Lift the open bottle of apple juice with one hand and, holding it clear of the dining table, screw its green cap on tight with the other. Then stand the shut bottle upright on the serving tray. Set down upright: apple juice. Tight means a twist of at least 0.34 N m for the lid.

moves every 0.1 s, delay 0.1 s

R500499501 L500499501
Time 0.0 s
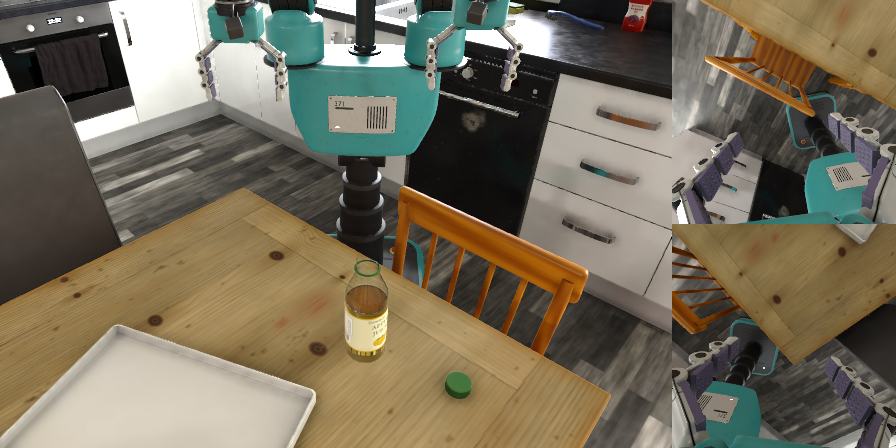C536 R458586469500600500400500508116e471473559 L559581464500600500400500508116e562472558

R500500501 L500500501
R500505501e500507498 L500505501e500507498
R500513501e500515499 L500513501e500515498
R500521501e500523498 L500521501e500523498
R500528501e499527496 L500528501e500527496
R500531501e499528495 L500531501e500528495
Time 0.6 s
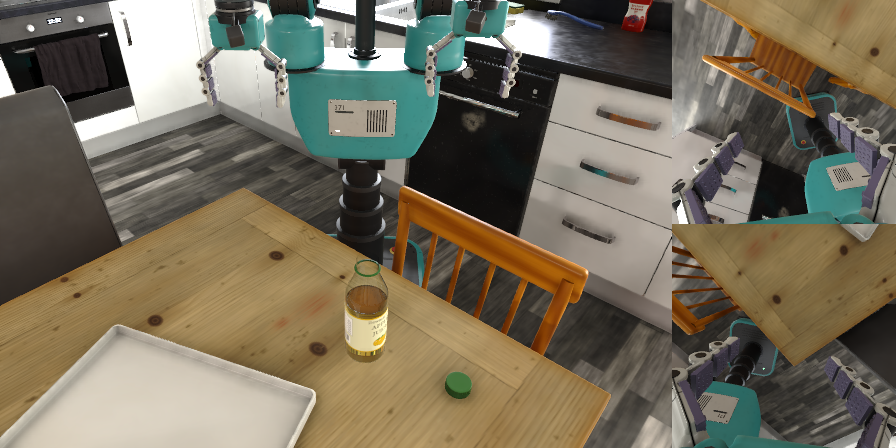C536 R458590469500600500400500508116e471476559 L559585464500600500400500508116e562475558

R500529501e499528496 L500529501e500528496
R500527501e500528498 L500527501e500527498
R500525501e500527499 L500525502e500527499
R500525502e500527498 L500525502e500527499
R500525501e500527499 L500525501e500527499
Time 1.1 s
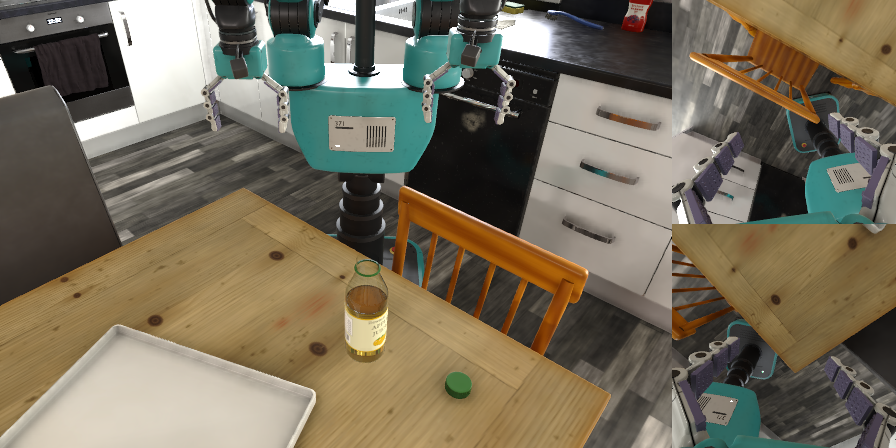C536 R458602469500600500400500508116e471488558 L559597464500600500400500508116e562487557

R501524501e500527499 L500524501e500527499
R501524501e500527499 L501524501e500527499
R501525501e500527499 L501525501e500527499
R500525501e500527498 L501525501e500527498
R500523501e500527499 L500523501e500527499
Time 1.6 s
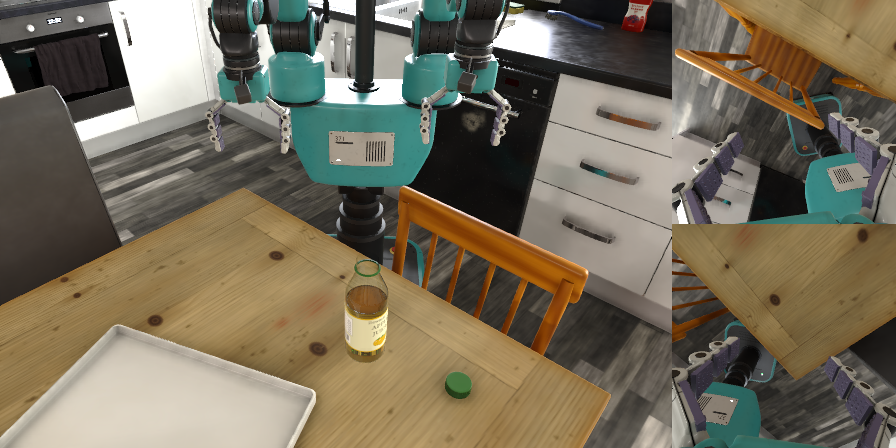C536 R459613469500600500400500508116e471499558 L559608464500600500400500508116e562498557

R500518501e500526503 L500518501e500526503
R500511501e500518503 L500511501e500518502
hold
hold
hold
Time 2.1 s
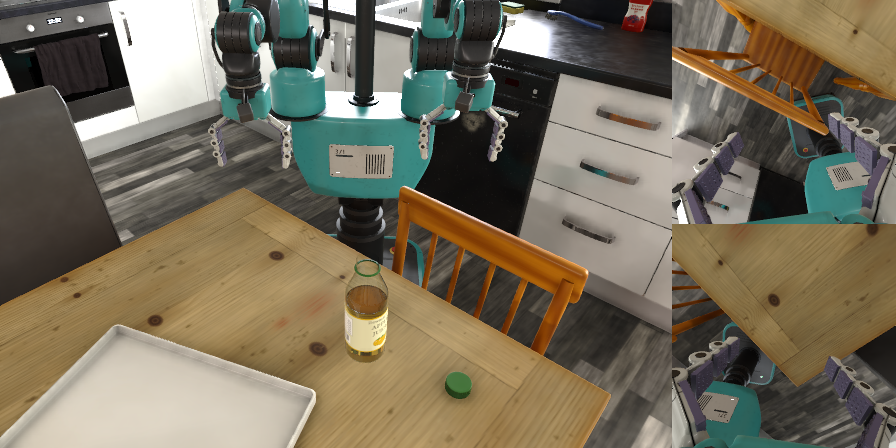C536 R458621469500600500400500508116e471508559 L559615464500600500400500508116e562506558

R505500497497500500500 L499500492
R512501492493500501500 L497500482499500500500
R522502484488500501500 L495501466498500500500
R531504477484500502500 L493503454497501500500
R538505471480500502500 L491504443497501500500
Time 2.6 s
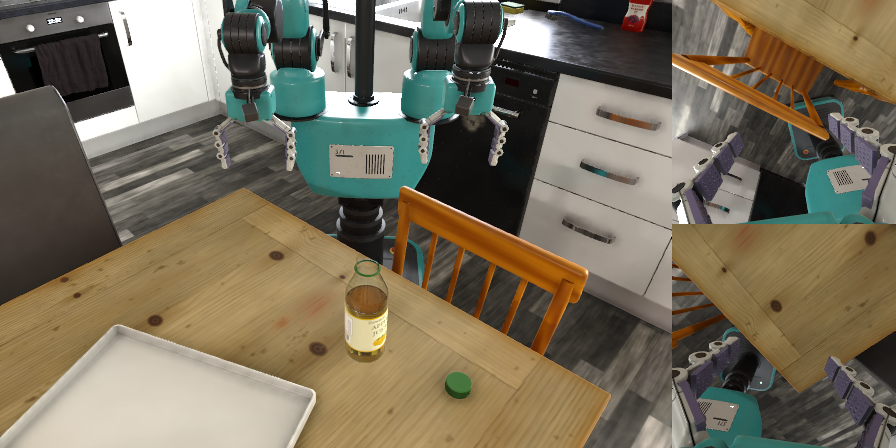C536 R462621466499600494400500508116e472507560 L558616459500600499400500508116e562507553

R542506468477500502500 L490505436497500500493
R543505466476500502500 L490506433496500501500
R544505465475500502500 L490507432496500501483
R544505464475500502500 L490508432496500501500
R544506464475499502500 L490508432496500500490
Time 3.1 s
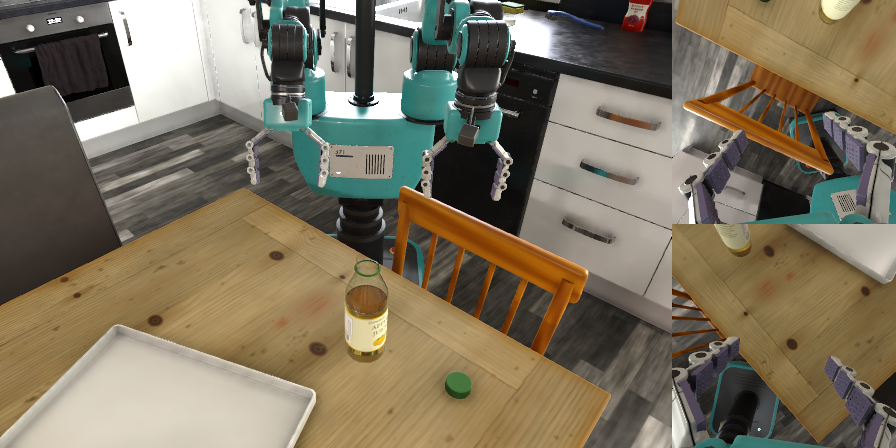C536 R478624453496593464400499509116e475507560 L555618433500600496400500509099e560514532

R543506463475499502500 L490510432496500500500
R542507463475499502500 L490511433495500500490
R541507462475499501500 L490514433495500501500
R540507461476499501500 L490516434495500501490
R539508460476500502500 L490519435496499501500
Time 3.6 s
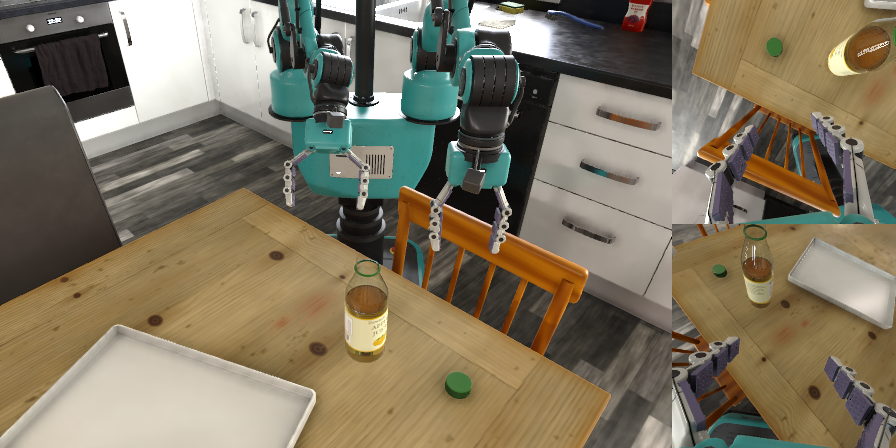C536 R496628438494575434400499509116e482511548 L551623404500600491400500509079e558529511

R537509459476500502500 L490523437496499500497
R532510460477500502500 L491529443496499500500
R525510462479499502500 L493532452496500500500
R516509469485499501500 L495530467496500501500
R509508476490499501500 L496524480
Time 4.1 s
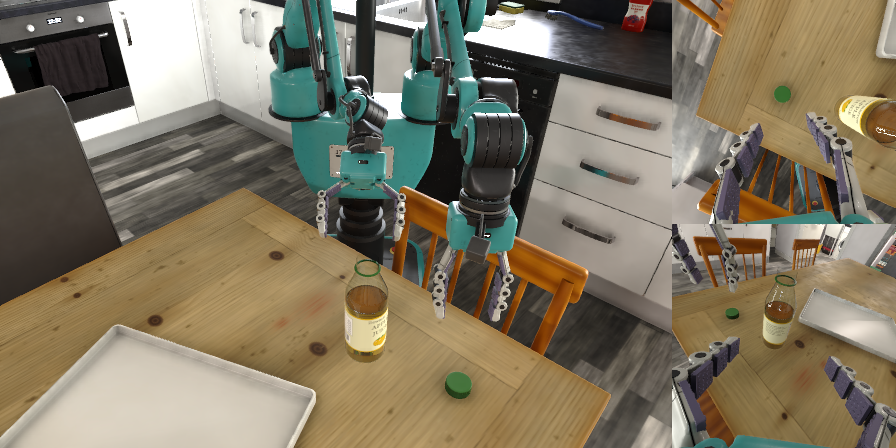C536 R511632421492550414400500509116e494524528 L548634379499599487400500508066e556553493

R504504486 L498515491
R501501494498500500500
hold
hold
hold
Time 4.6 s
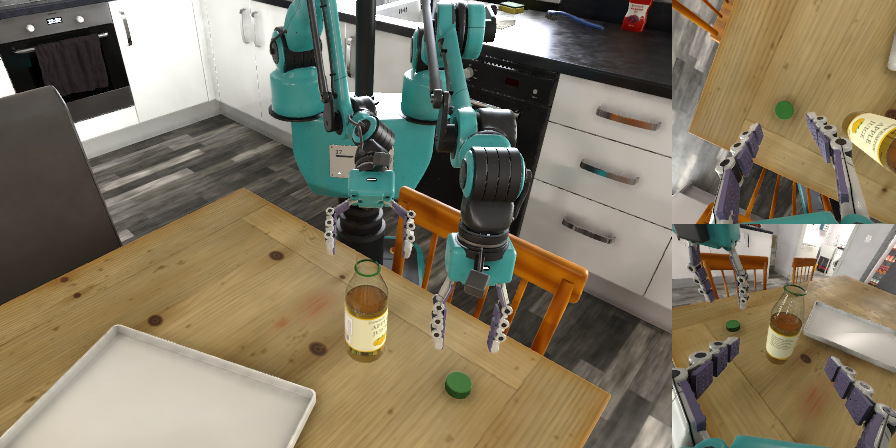C536 R513634414493542410400500508116e497530522 L547641373498599485400500508066e556561489

hold
L499498502
R499497501 L499496502
hold
L499496502
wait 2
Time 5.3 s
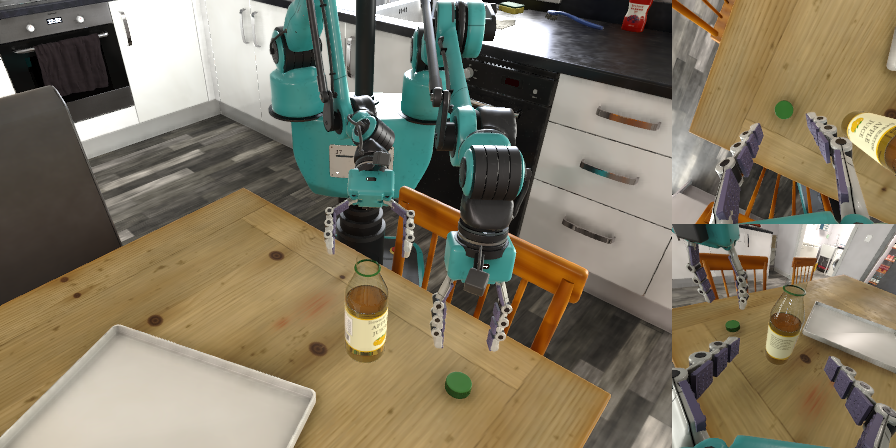C536 R513634414493542410400500508116e497530522 L547641374498599485400500508066e556560489

hold
R499501496 L499504500
R498505489 L499511499
R497510478 L499522497499500499500
R496514469 L499530495
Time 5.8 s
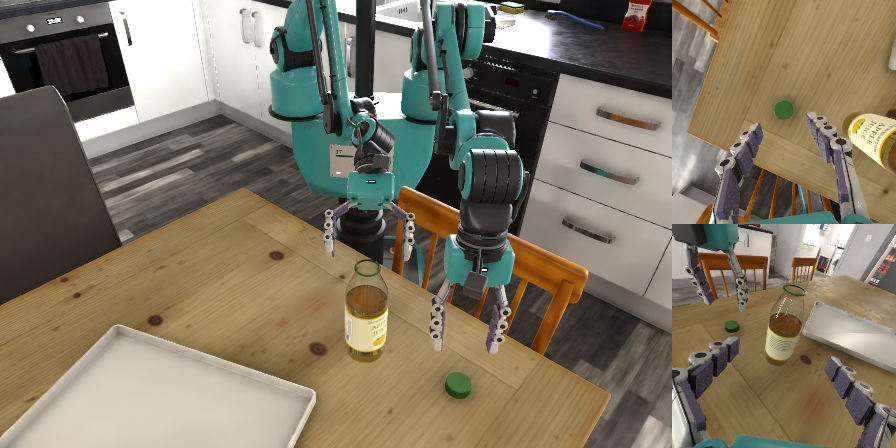C536 R513635412493542410400500508116e497531521 L547643373498599485400500508066e556561489

R495517462 L499534494
R494519460 L499534495
R495517463 L499528496
R496514469 L499522498
R497509477 L500516499
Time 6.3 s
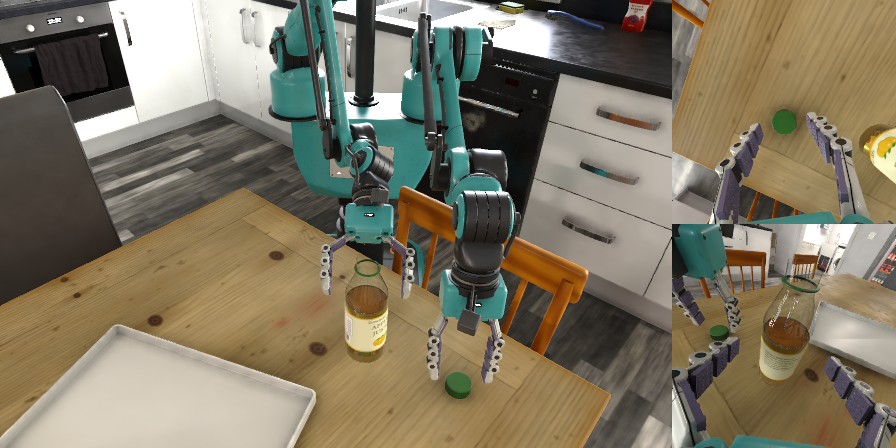C536 R512642398492542410400500508116e497540512 L547656371499599484400500508066e556570486

R498506484 L500512499
R499503491
R499501496
hold
R499498501500500500460 L499498501500499500460
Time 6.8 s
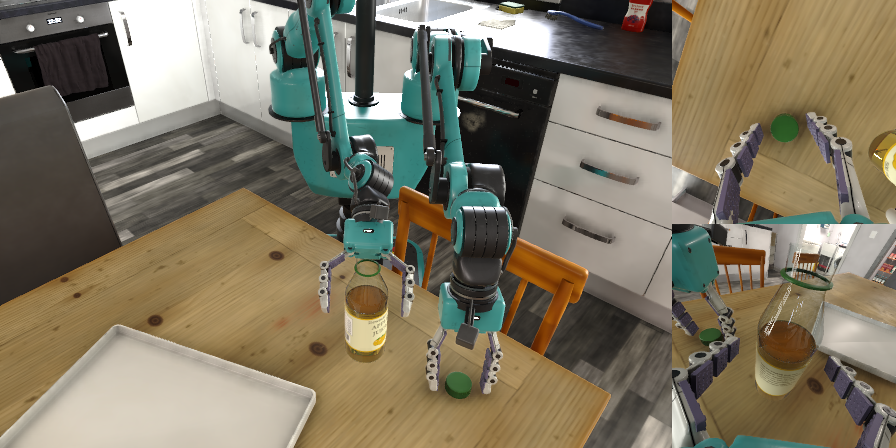C536 R511646390492542410400500508116e496545508 L547661370499599484400500508066e556575485

R500498501500500500460 L499498501500499500460
R500498501500500500460 L499498501500500500460
R500498501500500500460 L500498502500500500460
R500498501500500500465 L500498502500500500460
L500499501500500500490
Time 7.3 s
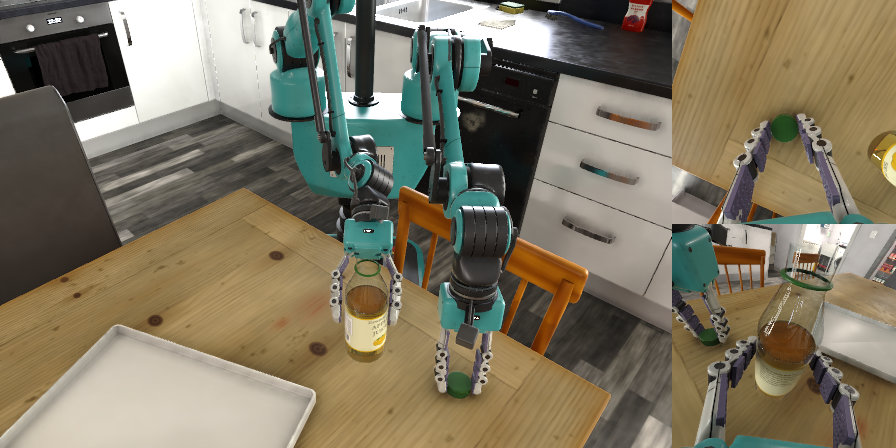C536 R511646390492542410400500508076e496545508 L547661370499599484400500507038e555575485

L500498501500500500490
L499498501500500500490
hold
hold
R499499501500500500493
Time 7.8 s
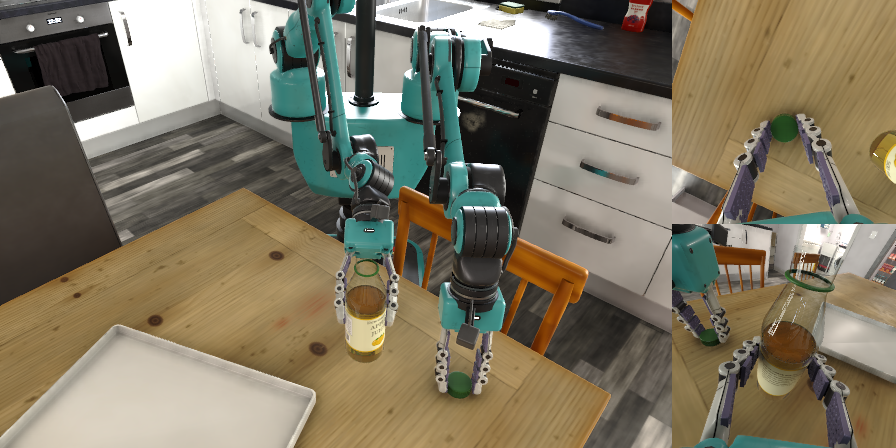C536 R511645391492542410400500508062e496545508 L547661370499599484400500507038e556575485

R499499501500500500504
hold
hold
R498493501 L499491502
R498487501 L498481503500499500500
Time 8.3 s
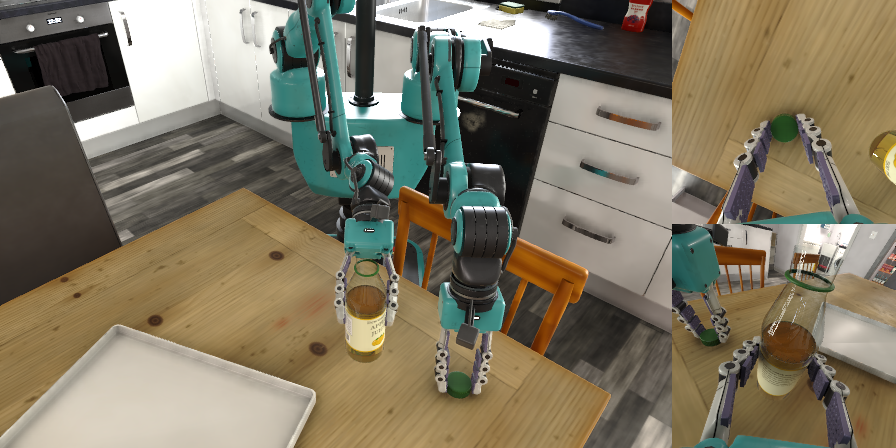C536 R511645391493542410400500508062e496545508 L547661370499599484400500507038e555575485

R496477504500499500500 L495467505500494500500
R494469508499496500500 L492455509500487500500
R490468514499491499500 L488446512500482500500
R485471518499486500500 L485441514500478499500
R481477522499483500500 L482440517500477499500
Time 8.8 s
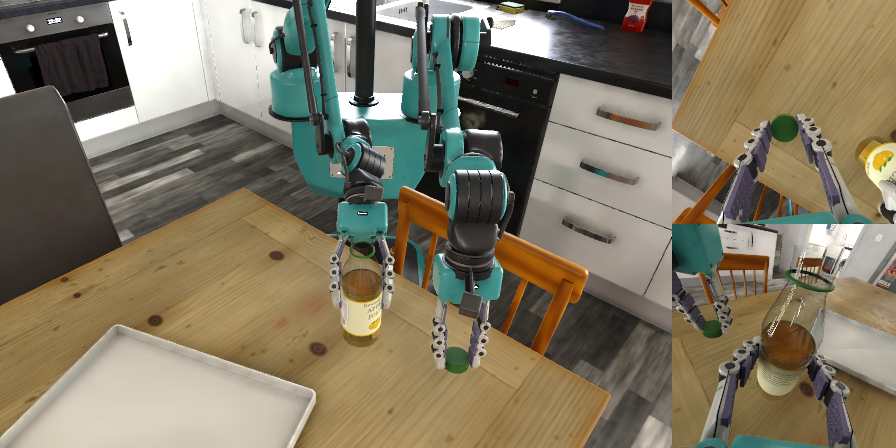C536 R509637393498543410400500502062e493538512 L544646372501599484400500493038e554566487

R477482525499482500500 L479441520499477500500
R476487527499481500500 L477443522499477500500
R475490528499481500500 L474445524499477500500
R475492528499480500500 L472447526500476500500
R476494528499480500500 L470449528500476500500
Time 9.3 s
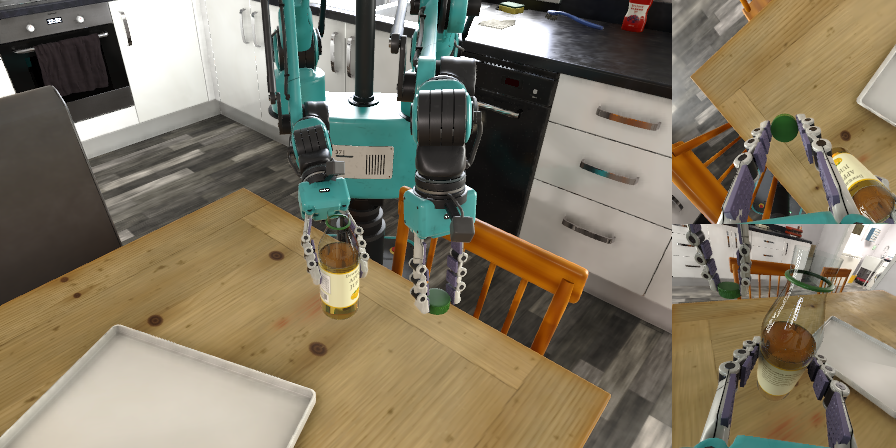C536 R500632403522543412403500476062e481530518 L535623380507599485408500460038e550551495

R476495528499480500500 L468451531500476500500
R477495528499480500500 L466454533500477500500
R477496529499480500500 L464457534500477500500
R477497529499480500500 L462460535500477500500
R476497529499480500500 L461463537500476500500
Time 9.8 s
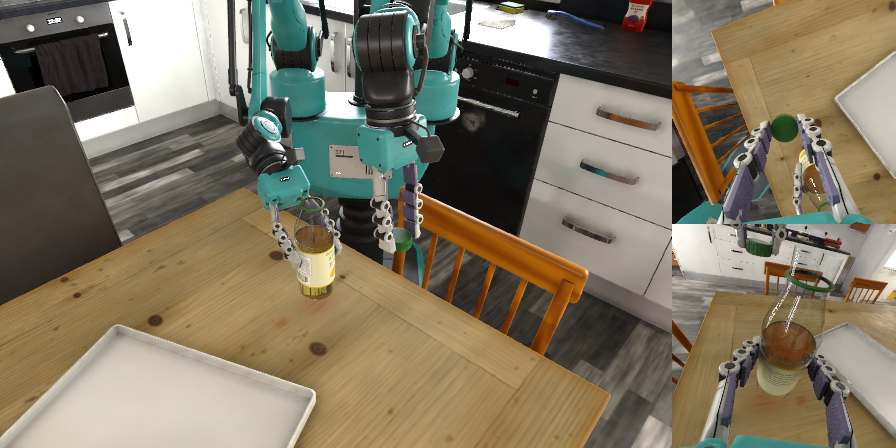C536 R489631414545543422413500450062e468527520 L521604393512599488427500432038e544540503

R476498529500480500500 L460466538500476501500
R476498529500480500500 L458470539500476501500
R477498529500481500500 L457473540500477501500
R479498527499482499500 L456478541500477500500
R482498523500484499500 L455481543500477500500
